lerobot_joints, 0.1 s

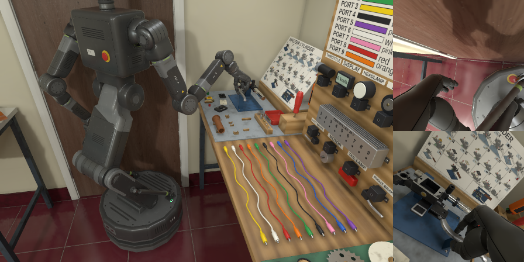R joints 12 15 16 111 -8 -93 29, 426 -434 925, 1 -1 -100, 68 -73 1, 6, tips 15 31 125, 16 61 126, 6 44 69, -10 41 61, -21 40 56. L joints -44 6 1 76 3 -39 89, -70 258 531, -11 -55 -83, 5 -84 54, 96, tips 15 12 123, 21 -106 124, 4 -106 125, -13 -107 122, -28 -104 102. Torso joints 384. Base. Camera -747 -974 1484, 69 49 -54, 58 -82 0
{"right_j1.pos": 11.6, "right_j2.pos": 14.8, "right_j3.pos": 15.8, "right_j4.pos": 110.7, "right_j5.pos": -7.8, "right_j6.pos": -93.3, "right_j7.pos": 28.7, "right_grip.pos": 6, "right_thumb_x.pos": 14.8, "right_thumb_y.pos": 31.4, "right_thumb_z.pos": 124.6, "right_index_x.pos": 16.0, "right_index_y.pos": 60.5, "right_index_z.pos": 126.3, "right_middle_x.pos": 6.5, "right_middle_y.pos": 43.7, "right_middle_z.pos": 68.8, "right_ring_x.pos": -9.5, "right_ring_y.pos": 40.9, "right_ring_z.pos": 61.0, "right_little_x.pos": -21.2, "right_little_y.pos": 40.1, "right_little_z.pos": 55.5, "left_j1.pos": -44.1, "left_j2.pos": 6.4, "left_j3.pos": 1.4, "left_j4.pos": 76.3, "left_j5.pos": 3.4, "left_j6.pos": -39.2, "left_j7.pos": 89.2, "left_grip.pos": 100, "left_thumb_x.pos": 15.1, "left_thumb_y.pos": 12.0, "left_thumb_z.pos": 123.1, "left_index_x.pos": 21.1, "left_index_y.pos": -105.7, "left_index_z.pos": 124.2, "left_middle_x.pos": 4.0, "left_middle_y.pos": -106.2, "left_middle_z.pos": 125.3, "left_ring_x.pos": -12.5, "left_ring_y.pos": -106.9, "left_ring_z.pos": 121.5, "left_little_x.pos": -28.1, "left_little_y.pos": -104.4, "left_little_z.pos": 102.2, "t1.pos": 383.9, "forward.pos": 0.0, "left.pos": 0.0, "turn_left.pos": 0.0}

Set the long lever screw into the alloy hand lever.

{"right_j1.pos": 11.6, "right_j2.pos": 14.8, "right_j3.pos": 15.8, "right_j4.pos": 110.7, "right_j5.pos": -7.8, "right_j6.pos": -93.3, "right_j7.pos": 28.7, "right_grip.pos": 11, "right_thumb_x.pos": 14.8, "right_thumb_y.pos": 29.4, "right_thumb_z.pos": 124.6, "right_index_x.pos": 15.0, "right_index_y.pos": 64.5, "right_index_z.pos": 125.3, "right_middle_x.pos": 6.5, "right_middle_y.pos": 42.7, "right_middle_z.pos": 71.8, "right_ring_x.pos": -9.5, "right_ring_y.pos": 40.9, "right_ring_z.pos": 63.0, "right_little_x.pos": -21.2, "right_little_y.pos": 39.1, "right_little_z.pos": 57.5, "left_j1.pos": -44.1, "left_j2.pos": 6.4, "left_j3.pos": 1.4, "left_j4.pos": 76.3, "left_j5.pos": 3.4, "left_j6.pos": -39.2, "left_j7.pos": 89.2, "left_grip.pos": 100, "left_thumb_x.pos": 15.1, "left_thumb_y.pos": 12.0, "left_thumb_z.pos": 123.1, "left_index_x.pos": 21.1, "left_index_y.pos": -105.7, "left_index_z.pos": 124.2, "left_middle_x.pos": 4.0, "left_middle_y.pos": -106.2, "left_middle_z.pos": 125.3, "left_ring_x.pos": -12.5, "left_ring_y.pos": -106.9, "left_ring_z.pos": 121.5, "left_little_x.pos": -28.1, "left_little_y.pos": -104.4, "left_little_z.pos": 102.2, "t1.pos": 383.9, "forward.pos": 0.0, "left.pos": 0.0, "turn_left.pos": 0.0}
